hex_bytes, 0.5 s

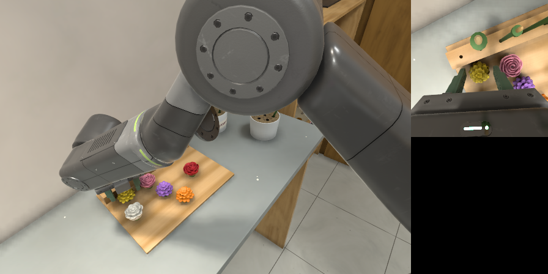R -243 501 409, -13 97 22, 87 0 50, 56. Camera 541, -4 63 77, 100 6 0

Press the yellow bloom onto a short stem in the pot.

7DA7F588080482D8017DD
